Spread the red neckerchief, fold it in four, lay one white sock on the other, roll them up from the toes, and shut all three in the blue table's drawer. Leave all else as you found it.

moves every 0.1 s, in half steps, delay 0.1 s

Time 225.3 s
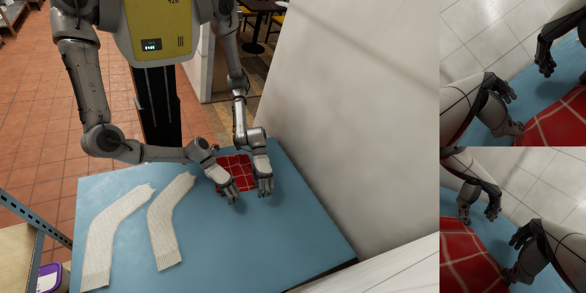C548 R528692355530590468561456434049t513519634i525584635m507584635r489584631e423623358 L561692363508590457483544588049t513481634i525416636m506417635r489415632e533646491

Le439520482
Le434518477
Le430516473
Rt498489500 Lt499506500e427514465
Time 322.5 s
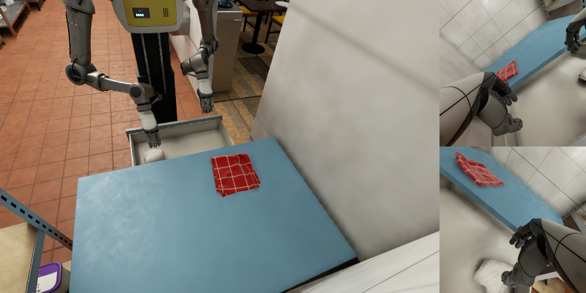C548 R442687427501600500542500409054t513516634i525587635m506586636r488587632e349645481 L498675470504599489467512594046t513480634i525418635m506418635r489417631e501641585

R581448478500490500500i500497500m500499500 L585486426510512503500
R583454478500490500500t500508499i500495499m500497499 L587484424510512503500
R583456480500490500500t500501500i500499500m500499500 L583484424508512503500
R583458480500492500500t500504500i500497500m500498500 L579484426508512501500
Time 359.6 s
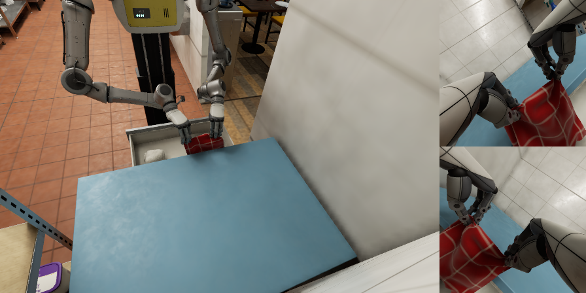C548 R478679414524591466553458426000t517539635i525553635m507556638r488552631e366627439 L508679425503591458494542591001t517461635i525446636m507443636r488449631e514645555

R486516477t502521493 L486516477t502482494
R493518484t502521493 L493520486t502482494
R500522494t502521493 L498522494t502482494
R501522508502500502500t502521493 L501522508502500500500t502482494
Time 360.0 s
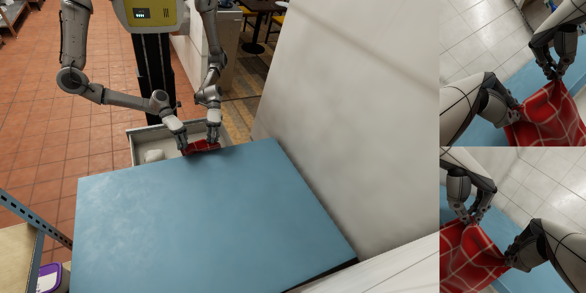C548 R476683409525590465553457427000t517539635i525553635m507556638r488552631e365627439 L506682421503590457494544590001t517461635i525446636m507443636r488449631e510647552

R500520526504500504500t502521493 L500520524504500500500t502482494e511498513
R499518536504500504500t502521493 L501518538506500502500t502482494e514494523
R499518542504500504500t502521493 L499518542506500502500t502482494e510494525
R499518542508500505500t502521493 L497518542510500501500t502482494e510494523
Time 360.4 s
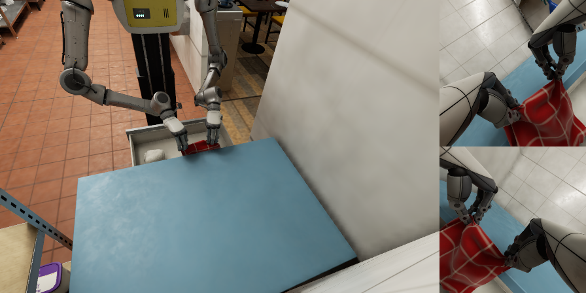C548 R476687414523592467554460426000t517540635i525553635m507556638r488552631e366630442 L506687426503591460493541591001t517461635i525446636m507443636r488449631e511646557

R497522544513500507500t502521493 L495522544514500501500t502482494
R497524546513500509500t502521493e511508507 L495526546516500501500t502482494
R495526550513500511500t502521493 L495526546518502501500t502482494
R495526550515500511500t502521492 L493528549518502501500t502482494
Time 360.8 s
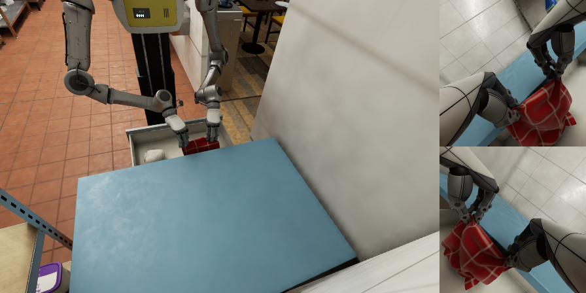C548 R475693425517595476556470423000t517540635i525553635m507556638r488552631e367632445 L505693436502595470494530595001t517461635i525446636m507443636r488449631e514645562

R495530548515500511500t502521492 L493532549518500501500t502482494
R493536549517500511500t502521492 L491536549520500501500t502482494
R491540549517500513500t502521493e515508513 L491538547520500501500t502482494
R491540549517500513500t502521493e515508513 L491542547520500501500t502482494
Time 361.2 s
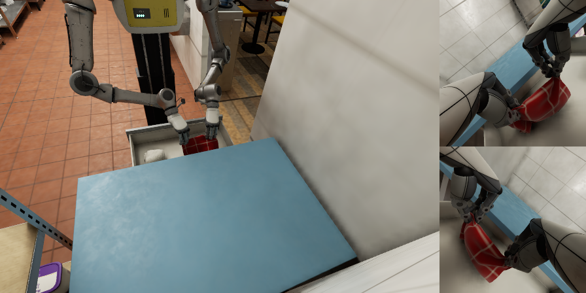C548 R474700434511598486557482420000t517539635i525553635m507555637r488552631e370635449 L504699445501598481494519598001t517461635i525446636m507443636r488449631e516643565

R491542547515500511500t502521493e515510515 L491544547520500503500t502482494
R493544547517500511500t503521493 L491544545520500503500t502482494
R491546545517500511500t503521493 L489546545520500501500t502482494
R491546543515500511500t503521493 L489548541520500501500t502482494
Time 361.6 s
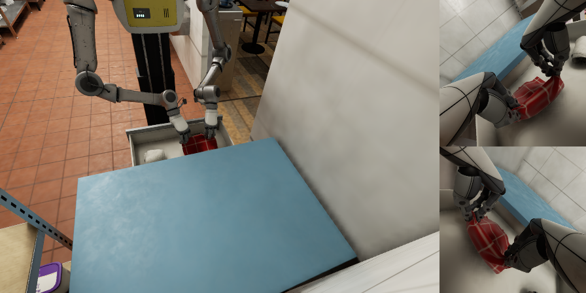C548 R473709444502600497558496419000t517539635i525553635m507555637r488552631e372637452 L502709455500600495493505600001t517461635i525446636m507443636r488449631e516643567

R489548541515500511500t503521493 L489550539520500501500t502482494
R489550539515500511500t503521493e519508515 L489550537520500501500t502482494
R489550539515500511500t503521493 L487550539520500501500t502482494
R490546535515500511500t503521493 L488546535518500501500t502482494
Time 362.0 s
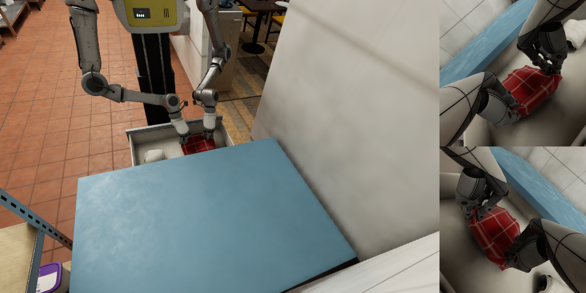C548 R470720453494600508558510419000t517539635i525553635m507555637r488552631e376639456 L500720464499600509493491599001t517462635i525446636m507443636r488449631e515643566

R492540531513500509500t503521493 L490540531514500501500t502482494
R494526523508500505500t503521493 L491526521510500501500t502482494
Rt503521493 L495512510t502482494
Rt503521493 Lt502482494
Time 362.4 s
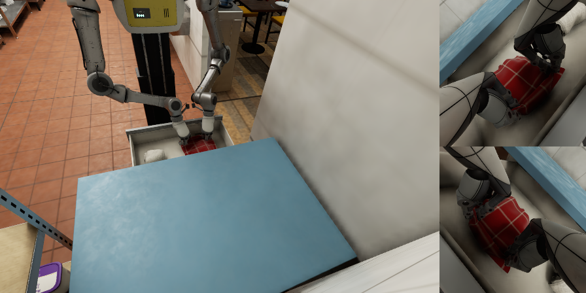C548 R469727458489598515557519420000t517539636i525553635m507555637r488552631e378641459 L499727469498598518493482598001t517462635i525446636m507443636r488449631e514644566

Rt503521493 Lt502482494
Rt503521493 L500498502t502482494
Rt502519494i498491497m499493496r500502500 Lt502484495i498508497m500505497r500498500
Rt500507497i500505501m500503498r500509501 L498498502t500494497i500497500m500497498r500491501
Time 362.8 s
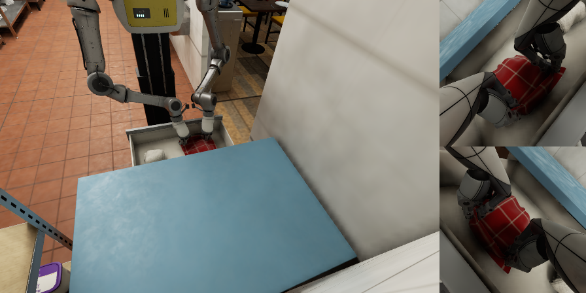C548 R469727458489598515557519420000t517539636i525553635m506555637r488553631e378641459 L499727470498598519493481598001t516462635i525446636m507443636r488448631e515644566

Rt499494499i500514501m500516501r500517500 L498496500t499506499i500486500m500487499r500483501
R498496500t498489499i500514500m500514500r500520501 L498494500t498510499m499487499r500479501
R498494502t498487500i500517499m500514499r500512499 Lt498512501i500482499m500487501r500487499
R500494502i500510499m500506498r500506499 L498496502t499506500i500490499m500494500
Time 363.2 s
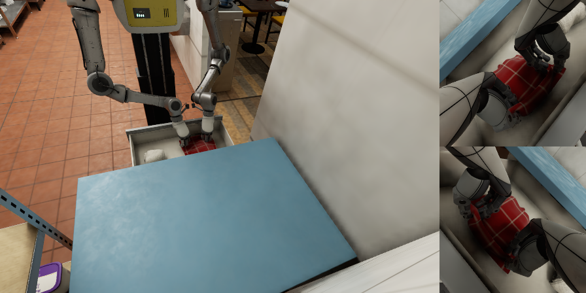C548 R469726458489598515557519420025t515530634i525570636m507572636r488572632e378640459 L499727469498598519493481598026t515471634i525429636m506428635r488427632e515643566

Rt500498500m500503499r500501499 L498496502t500502500i500495500
R498496500 L498494500
R498480498 L500478498e514494497
R500452496 L502452494e524490500
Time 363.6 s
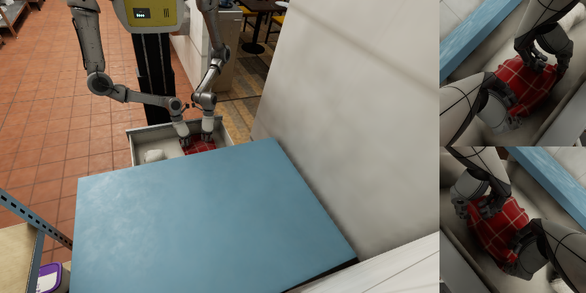C548 R469724458489598515557519420028t515529634i525573635m507573636r488573631e377640459 L499724469498598519493481598029t515472634i525427636m507427635r488427631e516643566

R501424492e490482465 L503424492
R499406490e487478457 L503404490
R491398493 L505396490498498498500
R480400501496502498500 L509400491494490498500
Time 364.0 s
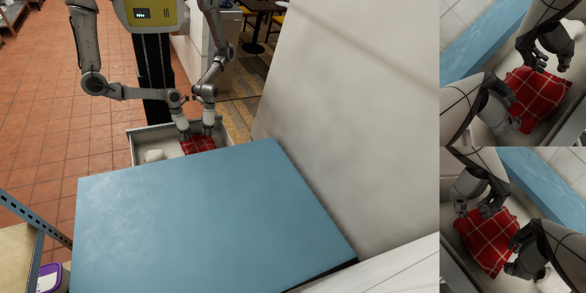C548 R469707457490598515557518420028t515529634i525573635m507573636r488573631e374637451 L500707467499598518493482598029t515472634i525427636m507427635r488427631e521641567

R466406508490506495500 L512406497490482497500
R453414517485512491500e454498501 L514414503486474497500
R442424524483514491500 L518420505482468495500
R432438531481514491500 L524426502480466495500
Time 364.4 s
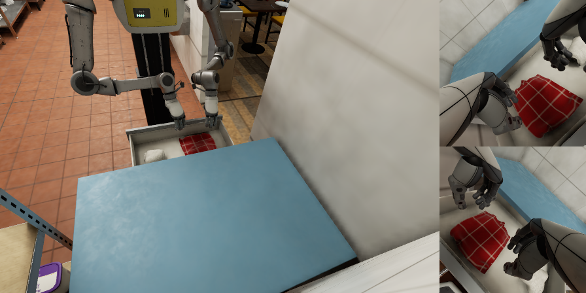C548 R459688460497600505551506414028t515529634i525573635m507573636r488573631e364636452 L504687467498600505473494596029t515472634i525427636m507427635r488427631e518640573

R423454539479514489500 L526438496484474495500
R409470552475516488500e429512547 L530454492492486497500
R404488559473516488500e428510555 L531470490
R406502561475514490500e428508559 L533478488
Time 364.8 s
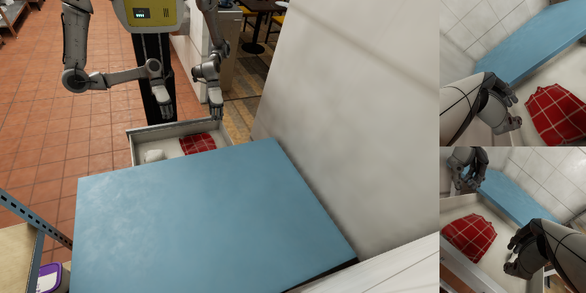C548 R441682469506599488541486410028t515529634i525573635m507573636r488573631e350638461 L510679465500600500464500593029t515472634i525427636m507427635r488427631e516641574

R416508556477512492500e438506556 L531482488
R431508547481512493500e453502547 L523484490
R454506533488508495500e470500532 L516488495
R477504518
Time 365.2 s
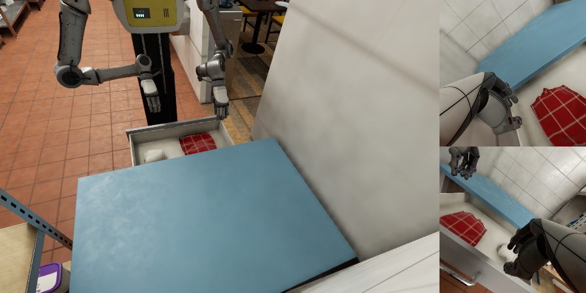C548 R429684476510597476534474410028t515529634i525573635m507573636r488573631e339639470 L515676463500600500464500593029t515472634i525427636m507427635r488427631e521639572

hold
hold
hold
R527498486506498502500t500497500i500502500m500502500r500503500 L500508500502506502500t499504500i500496500m500496500r500495500
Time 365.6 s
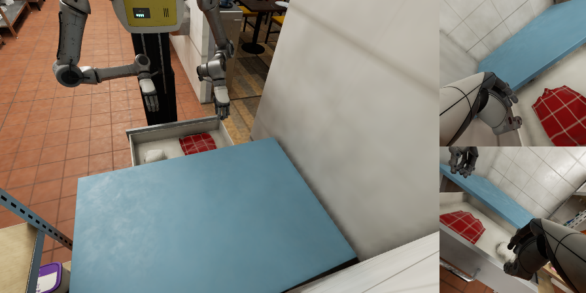C548 R429684476509597476535475410028t515529634i525573635m507573636r488573631e339639471 L515676463500600500464500593029t515472634i525427636m507427635r488427631e521639572

R556498468514494501500t499494500i500506500m500506500r500507500 L502518496504512504500t499505500i500494500m500494500r500494500
R579498452518492501500t499491500i500509500m500509500r500510500e553500452 L504526494508518503500
R586498446520492501500t498489500i500511500m500511500r500511500e560496446 L505530492510520503500
R590496444522492500500t498489500i500511500m500511500r500511500e564494445 L505530492508520505500
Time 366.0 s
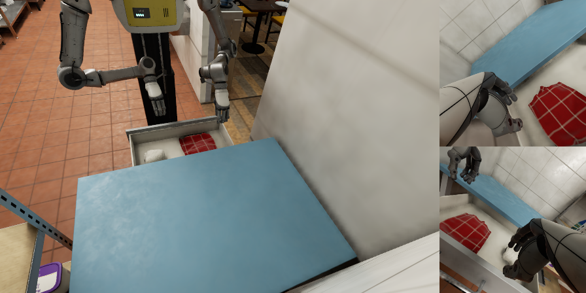C548 R446684467509599490539487409049t513518634i525584635m507584636r488585631e348639463 L516682461498600506477493597039t514477634i525421636m507421635r488421631e527638569

R590496446522492500500t498489500i500511500m500511500r500511500e565490449 L504530494508520505500
R590496446522490500500t498489500i500511500m500511500r500511500e565486449 L502528494508520505500
R590498446522490500500t498489499i500511500m500511500r500511500e565482449 L502528494508520505500
R588502446522492498500t498489499i500511500m500511500r500510500e565480453 L502528494508520505500
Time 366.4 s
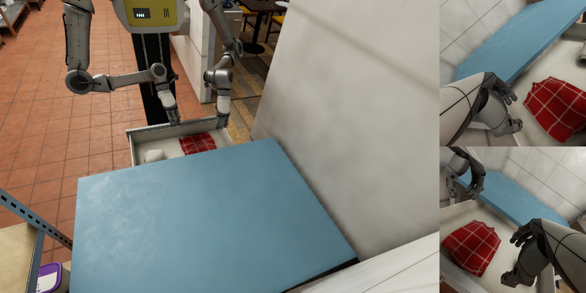C548 R462684457508600505545501411074t511506634i525596636m507596636r488597631e362636452 L516688460495599512489487599039t514477634i525421636m507421635r488421631e534634565

R587510448522492498500r500507500e565480457 L502532494508518505500
R575526455518492499500e558482468 L502540496506512504500
R563542462514492499500 L500548498
R556552468514492499500t500499500 L498548498
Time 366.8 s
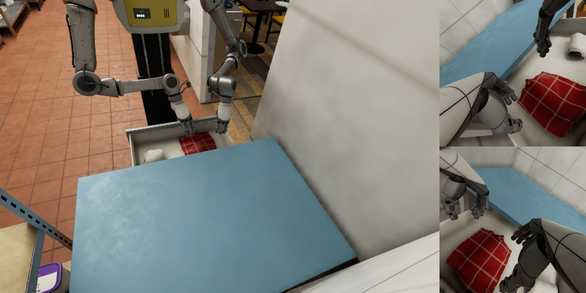C548 R480691448506598520551514415089t510499634i525603636m507604636r488604631e375633446 L517698459494598518499482598039t514477634i525421636m507421635r488421631e536633561

R552558470514492499500 L496550500
R548562473512492499500 L498550500
R544562473510492499500 L498550500
R534558476508496499500 L498548500
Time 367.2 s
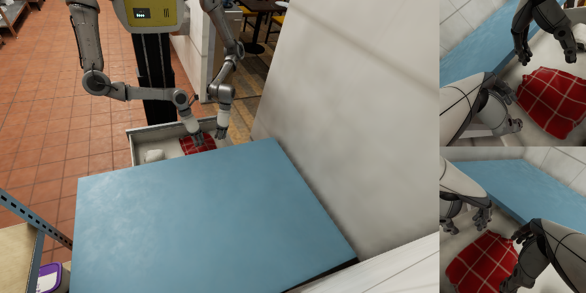C548 R490702443504596529555522419089t510498634i525603636m507604636r488604631e386632445 L517707458494598517499482598039t514477634i525421636m507421635r488421631e533636560

R523554480e539498507 L498544500
R515552483500500498500 L496542500
R511552483 L498542500
R507550485 L498540502
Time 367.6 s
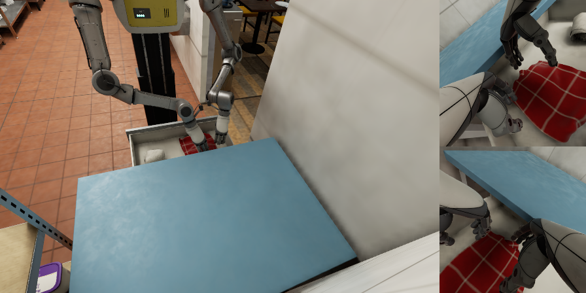C548 R495713439504595531556524420089t510498634i525603636m507604636r488604631e393631448 L517717458494598517499482598039t514477634i525421636m507421635r488421631e529638558

R505546490 L498536502
R502538494 L498530502
R500528498 L498524500
R498524498 L496520500
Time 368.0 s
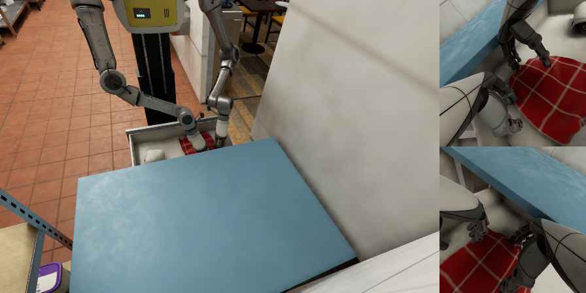C548 R496722437504595531556523420089t510498634i525603636m507604636r488604631e398633451 L517724458494598517499483598039t514477634i525421636m507421635r488421631e527640556

R498522500 L496520500
R496522500 L498520502
R498518500 L498518500
R498512500
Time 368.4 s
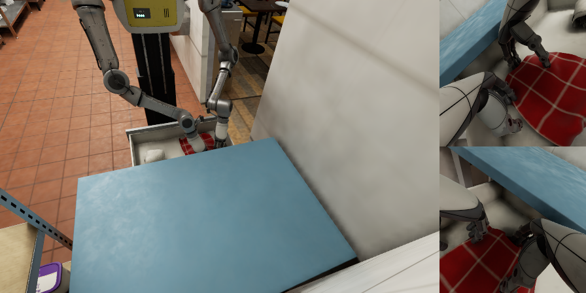C548 R496726437504595530556523420089t510498634i525603636m507603635r488604631e400634454 L517728458494598517499483598039t514477634i525422635m507421635r488421631e525641555

Rm500501500 L498504500
Rm500502500
hold
R494504502m500503500r500501500
R486504499502504502500
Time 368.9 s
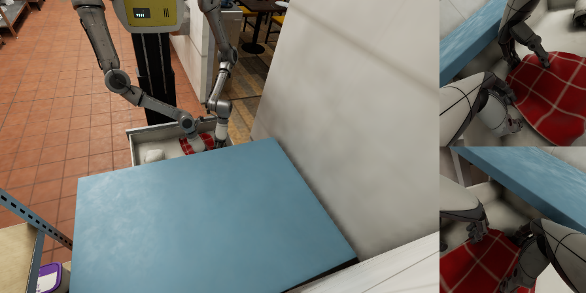C548 R496726437505596529556522420088t510498634i525603636m507602635r489604631e400634455 L517728458494598517499483599038t514477634i525423635m507421635r488421631e525641555

R476504494502508502500 Li500498501m500500501
R469502490502510502500m499503501r500501501e477502492 Li500497501
R467502490502510500500e475502492
R467504490502510500500e476504494
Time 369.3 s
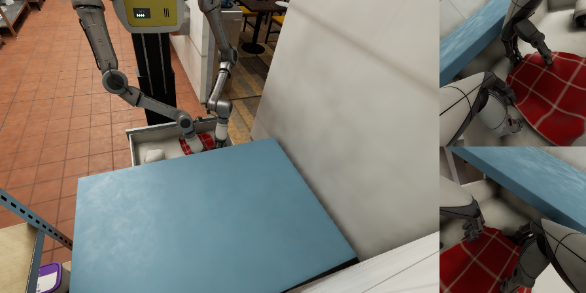C548 R492726436506596529552522417090t510498634i525603636m507605635r489605631e396635454 L517728458494598516499483599038t514477634i525423635m507422635r488421631e525641555

R469504490502510502500m498501501 Li500496500
R469504492502512502500r499500500
R467504492502512502500m498500501 Lm500499500
R467504492504510502500
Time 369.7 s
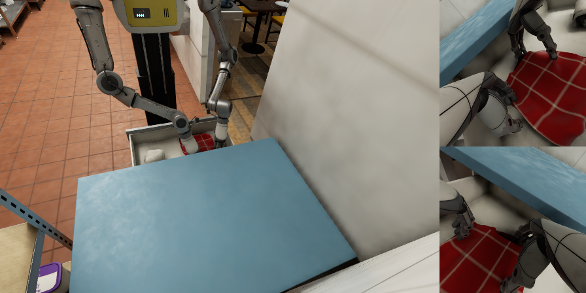C548 R487726433509596528545521413090t510498634i525603636m507605635r489605632e390636454 L517728458494598516499483599039t514477634i525422635m507422635r488421631e525641555

R469504490504508502500
R479504493502506502500m498500500r500499499 Li500496501
R488506499
Lm500499501
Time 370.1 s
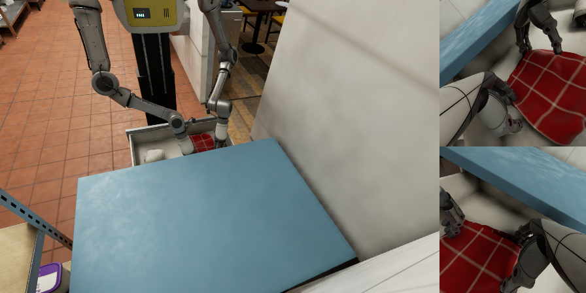C548 R483726432510596528542521412089t510498634i525603636m507603635r489604631e387637454 L517728458494598516499483599039t514477634i525422635m507422635r488421631e525641555

hold
R494504500
R486502497502504502500
R477498494
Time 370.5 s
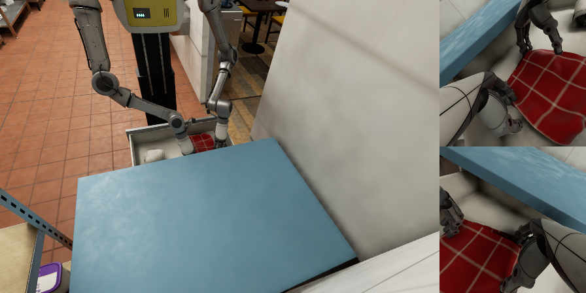C548 R483726432510596528541521411089t510498634i525603636m506603635r488604631e387637454 L517728458494598516499483599039t514477634i525422635m507422635r488421631e525641555

R479488493 Lm499498500
R487474493502502500500 L498500502
R494462498e483488479 L498492504
R492454503m501500500 L500480504
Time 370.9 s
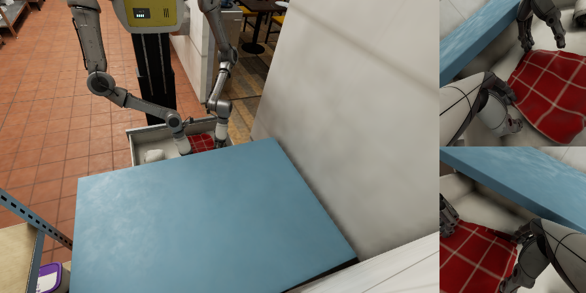C548 R480721431510595528539522411089t510498634i525603636m505604636r488604631e382636451 L517728458494598517499483599041t514477634i525419636m506420635r488421631e525641555

R491440513 L500454502i501498500m501501500e523488508
R485430521 L502430502i500502500e533482514
R482426531498500502500 L502416504i500503500e535480516
R475428538494500502500 L502412506e533478516
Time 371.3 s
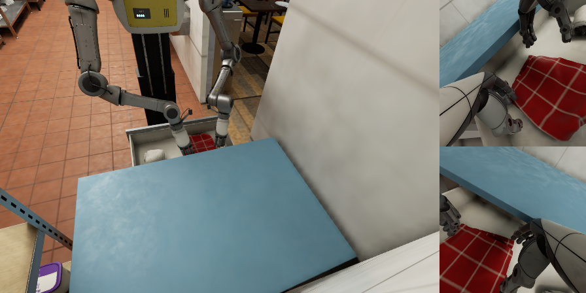C548 R477707435510596527539521410089t510498634i525603636m506604636r489604631e375634448 L517713459494598517499483599040t514477634i525420636m507421635r488421631e531638559

R463436549488500503500 L503408508e535476514
R454444557482498505500 L507406508e537474511
R452454557480498505500 L507412510e535474510
R459462549484500505500 L505426508e530478506
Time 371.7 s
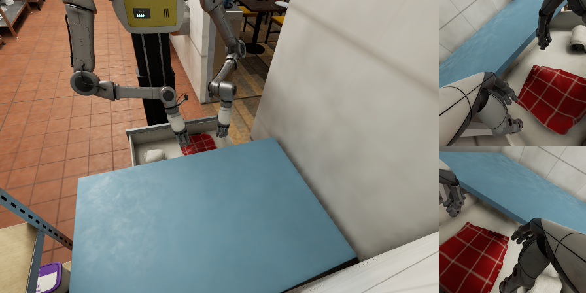C548 R469696444508598516539512409089t510498634i525603636m506604636r489604631e367636450 L519697460494598517498483599040t514477634i525421636m507421635r488421631e537633562

R476480532490500505500 L502456504e520486501
R491494513
R498500502 L498498500
hold
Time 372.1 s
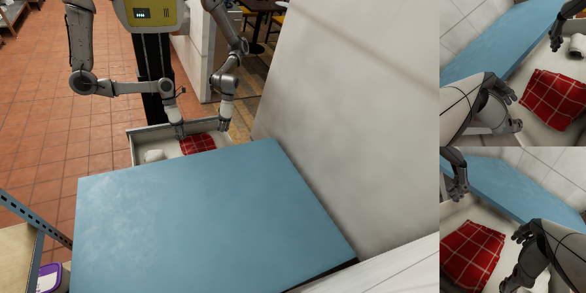C548 R466694447506599512539509408089t510498634i525603636m506604636r488604631e365636452 L519692461494598517499483599040t514477634i525421636m507421635r488421631e540631563

hold
hold
L496498502
R496498502
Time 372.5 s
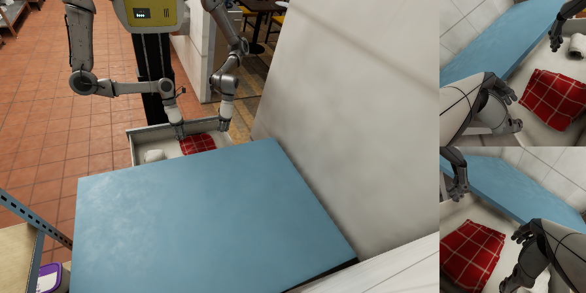C548 R466694447506599512539509408089t510498634i525603636m506604636r489604631e366636452 L519692461494598517499483598040t514477634i525421636m507421635r488421631e540631563

L496498500
hold
R498500502
L498498502
R485492511496502500500t501504500i500497500m500497500r500495500 L498490506498496498500
R462478527488502501500t501508500i500493500m500494500r500492500 L499474510494492496500
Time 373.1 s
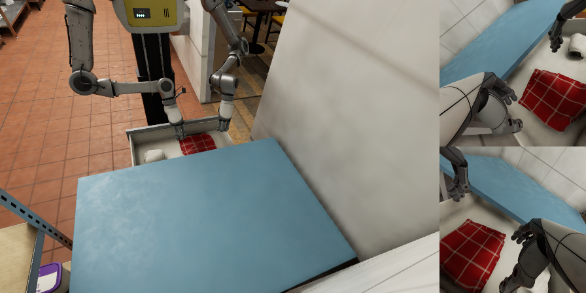C548 R464693449506599510538507408086t510501634i525602636m506603636r489601631e365637453 L519691461494599516497484599040t514477634i525421636m507421635r488421631e539631563

R437468546480504503500t502510500i500491500m500491500r500489500e460508525 L497460516489486493500
R420464562474504504500t502511501i500490500m500489500r500489500e454510531 L498452522487484491500
R411466570472504502500t502511501i500490500m500489500r500489500e447512540 L500450524487482491500
R407476573474502500500t502511500i500489500m500489500r500489500e437508544 L500456522488482495500
